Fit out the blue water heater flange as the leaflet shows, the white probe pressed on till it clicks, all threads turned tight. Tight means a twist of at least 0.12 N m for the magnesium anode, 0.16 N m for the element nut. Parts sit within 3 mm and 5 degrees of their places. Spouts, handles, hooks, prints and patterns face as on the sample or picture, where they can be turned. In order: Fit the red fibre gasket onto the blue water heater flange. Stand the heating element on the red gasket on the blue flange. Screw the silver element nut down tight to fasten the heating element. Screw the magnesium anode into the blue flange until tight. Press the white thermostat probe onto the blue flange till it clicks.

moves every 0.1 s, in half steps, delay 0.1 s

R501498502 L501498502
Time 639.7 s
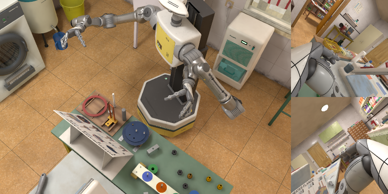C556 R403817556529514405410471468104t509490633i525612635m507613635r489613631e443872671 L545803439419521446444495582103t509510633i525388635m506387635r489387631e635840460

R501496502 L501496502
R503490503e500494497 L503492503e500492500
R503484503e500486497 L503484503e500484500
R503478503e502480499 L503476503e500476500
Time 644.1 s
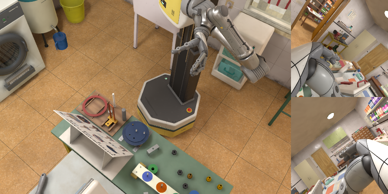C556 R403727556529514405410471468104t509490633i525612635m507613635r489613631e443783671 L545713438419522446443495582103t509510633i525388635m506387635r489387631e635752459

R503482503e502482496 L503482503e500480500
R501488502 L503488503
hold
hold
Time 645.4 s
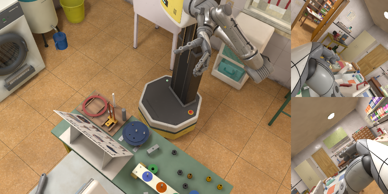C556 R406724550529514405410471468104t509490633i525612635m507613635r489613631e447779664 L548710433419522445443496582103t509510633i525388635m506387635r489387631e639748452

L505500496 B503552500
B504557500
B504561500
B504564500
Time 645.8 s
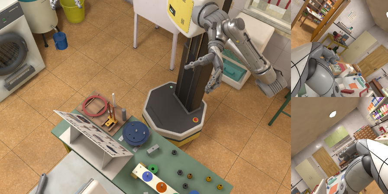C556 R415724530529514405410471468104t509490633i525612635m507613635r489613631e456779644 L557710412419522446443496582103t509510633i525388635m506387635r489387631e648747433

B504566500
B504566500
B504565500
B504563500
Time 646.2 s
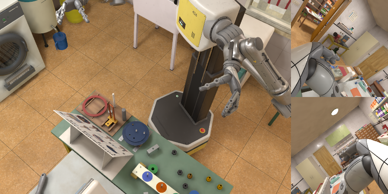C556 R427724504529514405410471468104t509490633i525612635m507613635r489613631e468779619 L569711386419522446443495582103t509510633i525388635m506387635r489387631e659747407

B504559500
B503554500
B503548500
B502541500
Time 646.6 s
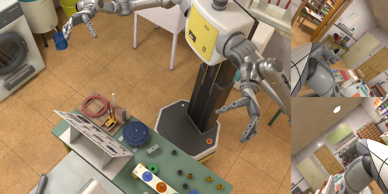C556 R438724480529514405410471468104t509490633i525612635m507613635r489613631e479779596 L580711362419522446444495582103t509510633i525388635m506387635r489387631e670747384

B502533500
B502525500
B501516500
hold
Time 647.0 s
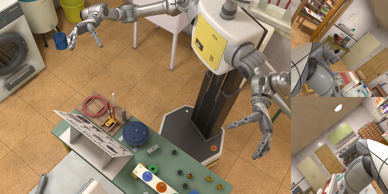C556 R445724467529514405410471468104t509490633i525612635m507613635r489613631e485779583 L587711349419522446444495582103t509510633i525388635m506387635r489387631e676747371

hold
R501498510
hold
hold
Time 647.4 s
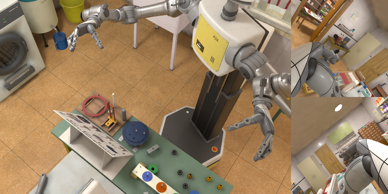C556 R445724467529514405410471468104t509490633i525612635m507613635r489613631e486779581 L587710349419522446444496582103t509510633i525388635m506387635r489387631e677747369

hold
L504500499 E493504
E471517
R501498507 E439535
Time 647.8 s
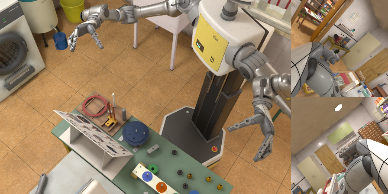C556 R445724466529514405410471468104t509490633i525612635m507613635r489613631e486779581 L587711348419522446444495582103t509510633i525388635m506387635r489387631e677747369

E408552
E391562
E394560
E418547
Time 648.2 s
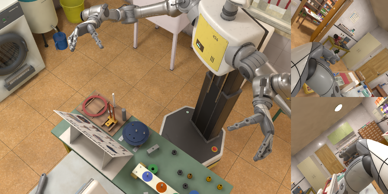C556 R445724466529514405410471468104t509490633i525612635m507613635r489613631e486779581 L587710349419522446444495582103t509510633i525388635m506387635r489387631e677747369

E451528
hold
hold
hold
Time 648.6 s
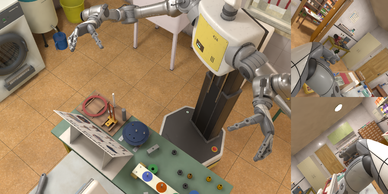C556 R445724466529514405410471468104t509490633i525612635m507613635r489613631e486779581 L587711348419522446444495582103t509510633i525388635m506387635r489387631e677747369

hold
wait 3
Ri498500500m499486499r500495501
Ri495500500m498458489r499471498
Ri493500500m499440463r499437474
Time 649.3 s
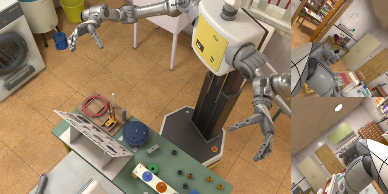C556 R445724466529514405410471468102t509490633i524612635m506605635r489610632e486779581 L587710348419522446444495582103t509510633i525388635m506387635r489387631e677747369

Ri494500499m501451448r501437447
Rm502476457r505464446
Ri498501499m501494479r503490468
Rm501499494r499499490
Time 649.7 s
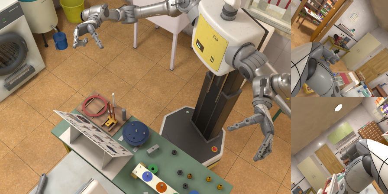C556 R445724466529514405410471468072t509490633i517608636m506548583r490544579e486779581 L587711348419522446444495582103t509510633i525388635m506387635r489387631e677747369

Rr500500495
R505498503499498496500t501505501i499500500m500500499
R511494507495494488500t501508501i500497500
R516490510489490477500t502511501i500494500
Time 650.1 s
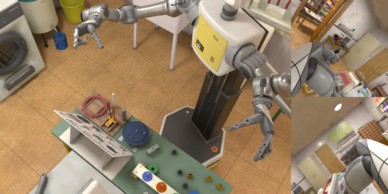C556 R446724466531513406410473467068t509492634i516607636m507547580r490544572e486779581 L587711348419522446444495582103t509510633i525388635m506387635r489387631e677747369

R518488511487484462500t502510500i500491500
R516486512484478449500t502510499i500491499
R510484517479474437500t502509500i500491500
R503482519477472428500t502510500i500491500
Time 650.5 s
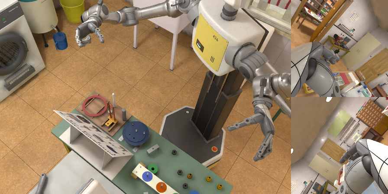C556 R449720469543491410410497457050t511506634i516596636m507547580r490544572e487782580 L587710348419522446444495582103t509510633i525388635m506387635r489387631e677747369

R494482523476472424500t502510500i500490500
R485482525476472424500t500501500i500499500
R475486527476474424500t501514499i501486499m500500498r500500498
R467490527478476424500t500499500i500498500m500500501r500500499
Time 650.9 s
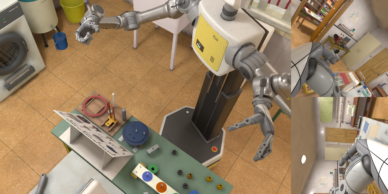C556 R447715474544451425430534437038t513514634i516588636m507547580r490544572e489787576 L587710348419522446444495582103t509510633i525388635m506387635r489387631e677747369

R458496529478476424500t500502500i500496500m500500501
R451502529476478422500t500499500m500500501
R443510529476480422500
R437516528478480422500
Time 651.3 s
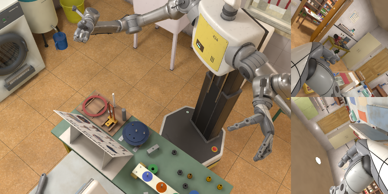C556 R436714480517421442469552420031t513518634i516583636m507547580r490544571e491791574 L587711348419522446444495582103t509510633i525388635m506387635r489387631e677747369

R434526527478482422500
R432536526478484422500
R430546526476484422500
R428554525477484420500
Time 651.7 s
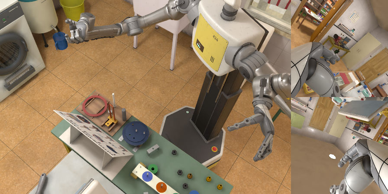C556 R419720486475414455510544411030t513519634i516583636m507547580r490544571e493794573 L587711348419522446444495582103t509510633i525388635m506387635r489387631e677747369

R430564524479486420500
R433574522479488420500
R437584521479490420500
R442590518479490420500
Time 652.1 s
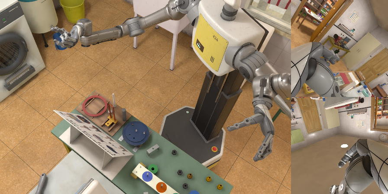C556 R402736490434435463538514408030t513519634i516583636m507547580r490544571e495796574 L587710348419522446444495582103t509510633i525388635m506387635r489387631e677747369

R448600518481492421500
R457608516481492421500
R467616515479494420500
R476618515481496421500
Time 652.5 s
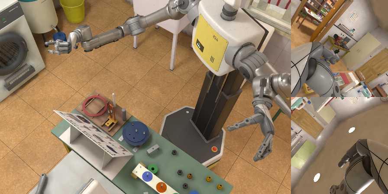C556 R390760493410477464541476412030t513519634i516583636m507547580r490544571e497796577 L587710348419522446444495582103t509510633i525388635m506387635r489387631e677747369

R488622514481498419500
R499622514481498419500
R509622513483498419500
R520622511485500420500
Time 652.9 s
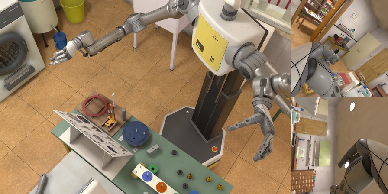C556 R388789496411526462519445419030t513519634i516583636m507547580r490544571e498796583 L587710348419522446444495582103t509510633i525388635m506387635r489387631e677747369

R530622512485502420500
R540618512485502420500 L501498502
R549614510487504420500
R557610510489504419500
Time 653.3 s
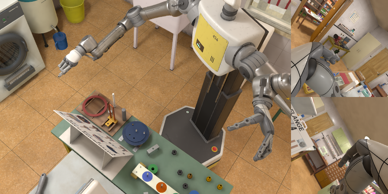C556 R396817498439567457481436426030t513519634i516583636m507547580r490544571e497790591 L587710349419522446444495582103t509510633i525388635m506387635r489387631e677747369

R566606508489504419500
R573602512492504426500
R583598515496504435500
R589594514497504439500
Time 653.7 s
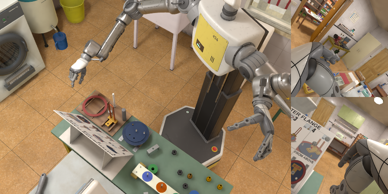C556 R412841499482586453446451431030t513519634i516583636m507547580r490544571e493780596 L587710349419522446444495582103t509510633i525388635m506387635r489387631e677747369

R592590513498504434500
R587580516499504432500
R576568517501504440500
R564554516504502451500
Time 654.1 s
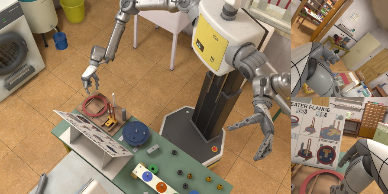C556 R432860502522584451427481435030t513519634i516583636m507547580r490544571e488772595 L587710349419522446443495582103t509510633i525388635m506387635r489387631e677747369

R550540513505500464500
R534524511503500478500
R517510504502498490500
R506502501
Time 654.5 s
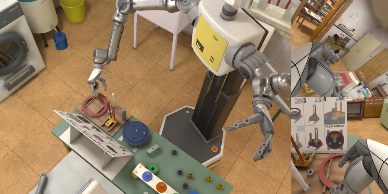C556 R442868505540578452423499436030t513519634i516583636m507547580r490544571e483768590 L587710348419522446444495582103t509510633i525388635m506387635r489387631e677747369

hold
R502498500500500500500
R503510497t501502501i500496500
R506536491t501506501i500494500
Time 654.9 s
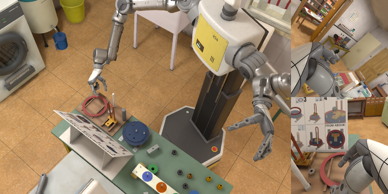C556 R442868505540578453424500435030t513519634i516583636m507547580r490544571e483767589 L587710349419522446444495582103t509510633i525388635m506387635r489387631e677747369

R507556487t501505500
R504556491t501505500i500494500
R503548497500500500500t501505500i500495500
R502538500
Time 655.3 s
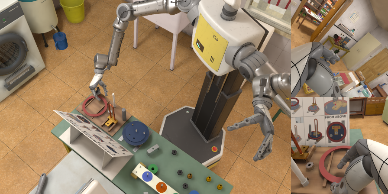C556 R443879503541578453424500435021t514525634i517576636m507547580r490544571e484775583 L587710348419522446444495582103t509510633i525388635m506387635r489387631e677747369

R502526500t500502499i500496499
Rt500501500i499499500
hold
R501500502
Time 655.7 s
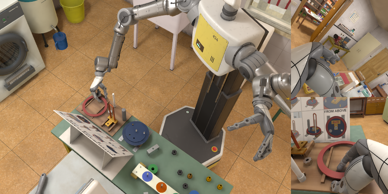C556 R443884502541578453424500435016t515528634i516573636m507547580r490544571e485780579 L587710349419522446444495582103t509510633i525388635m506387635r489387631e677747369

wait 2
Rt500503500i500495500
R500500502t501505500i501493500
Ri501492500
Rt501505500i501492500
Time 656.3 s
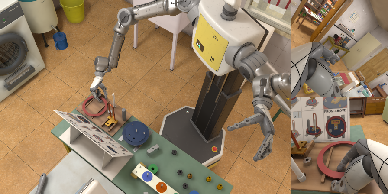C556 R443884503541578453424500435013t515530634i516570636m507547580r490544571e485780579 L587710348419522446444495582103t509510633i525388635m506387635r489387631e677747369

Rt501505500i501493500
Rt501505500i501493500
Rt500503500i500497499
Rt501516495i502483493m500500499r500500499
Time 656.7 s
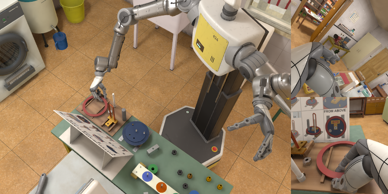C556 R443884503541578453424500435005t516533635i517563637m507547580r490544571e485780579 L587710348419522446444495582103t509510633i525388635m506387635r489387631e677747369

R501500502t504531487i506469484m500500496r500500497
R501498502t506542479i509460476
R501492502t505537482i508465480r500500497
R502486500t503530487i506471485m500500497r500500497
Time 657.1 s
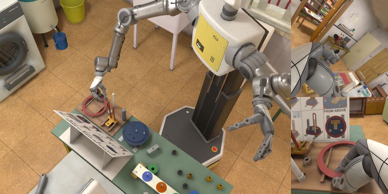C556 R443884503541578453424500435002t516535634i517560636m507547577r490544568e485780579 L587710348419522446444495582103t509510633i525388635m506387635r489387631e677747369

R502474500t502521492i504478490m500500497r500500497
R502464500t501518494i503481492m500500497r500500497
R501458502t502521493i504479491m500500497r499500497
R502460500t502520493i503480492m500500497r499501497
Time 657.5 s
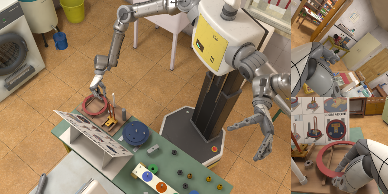C556 R443879503541578453424500435003t516535634i518561636m507547574r490544565e484776582 L587710348419522446444495582103t509510633i525388635m506387635r489387631e677747369

R502474500t502523491i504477490m500500497r500501497
R501490502t502522492i500478490m500500497
Rt502518494i500480492m500500497r500501498
R502498500t502518494m500501498
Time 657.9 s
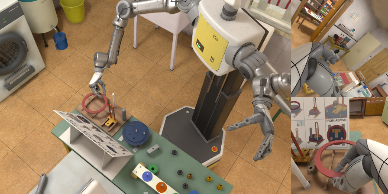C556 R443874503541578453424500435002t516535634i518561636m507547570r489545561e484772585 L587710349419522446444495582103t509510633i525388635m506387635r489387631e677747369

R502494500t502519494m500501498r500502499
R502472500t502519494
R504446501t502519494r500501500
R507420498t503521492i501478490
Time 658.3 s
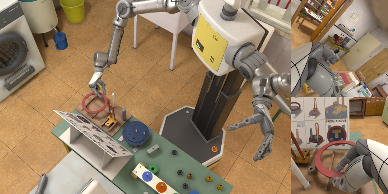C556 R443872503541578453424500435003t516535634i520561636m507548568r489547560e483771586 L587710348419522446444495582103t509510633i525388635m506387635r489387631e677747369

R512402493t503525491i502475488
R522386487t504529488i502471485
R532378479t505533486i503467482
R543378469500502498500t506537483i507465480
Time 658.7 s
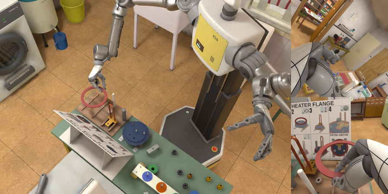C556 R445852501540578453424500435003t516535634i518560636m507548567r489547560e483757596 L587710349419522446444495582103t509510633i525388635m506387635r489387631e677747369

R553384462t507540480i508462477
R566394453499502498500t506540480
R575406447499504498500t506540480
R585422439500506498500t506539480
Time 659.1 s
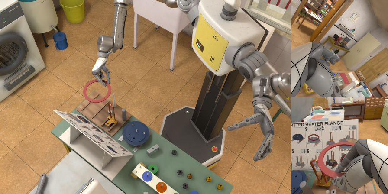C556 R456827493540578452423501437002t516536634i517560636m507548567r489547560e485747604 L587710349419522446443495582103t509510633i525388635m506387635r489387631e677747369

R592438430500506498500t506539480
R600462424500506498500t506539480
R602484423500506498500t506539481
R601510424499506498500t506539481e496592441
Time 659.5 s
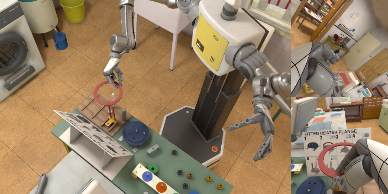C556 R475814478538579451420502441002t516536634i517561636m507548567r489547560e487755604 L587710349419522446443495582103t509510633i525388635m506387635r489387631e677747369

R599534426499506498500t506539480
R593558433500506498500t506539480
R583578440500504498500t506539480
R570596452500504498500t505536483i508464479e548610442
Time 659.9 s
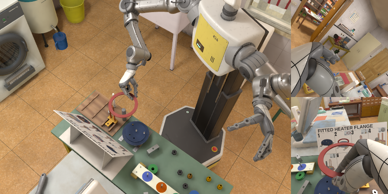C556 R495821462537578450417504445002t516536634i517561636m507548567r489547560e488777590 L587711348419522446443495582103t509510633i525388635m506387635r489387631e677747369

R557608461t504530487i506469484e555598452
R542618471500502500500t505533485i507466481e563586464
R532620479t505537482i508463478e566576473
R521612489t506539480i508461476e560562482
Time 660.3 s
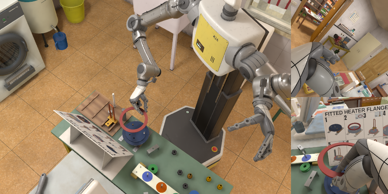C556 R508843452537578450416505446002t516536634i518561636m507548567r489547560e500799579 L587710348419522446444495582103t509510633i525388635m506387635r489387631e677747369

R512600495t506539480e553550486
R504580501500502500500t506539480e542536490
R501558502t506539480e531526493
R501532504t505538480e517514496
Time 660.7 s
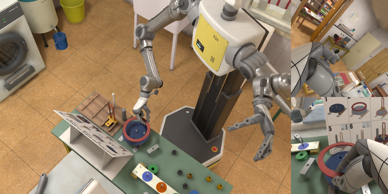C556 R511865450537578450416506447002t516536634i518561636m507548567r489547560e511810576 L587710348419522446444495582103t509510633i525388635m506387635r489387631e677747369

Rt505532486i507467482e506506500
Rt503524491i505474488m500501499r500501499
R500498502t502518494i503481492
Rt503518494r500500499
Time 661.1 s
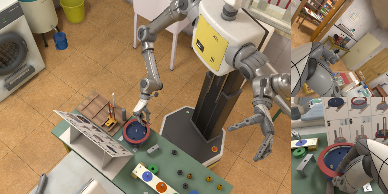C556 R511869450537578450415505447003t516536634i517561636m507549567r489547560e513812576 L587711348419522446444495582103t509510633i525388635m506387635r489387631e677747369

R498502501t503519494m500500501r500499500
R495506503500500502500
R493510502
R493510502
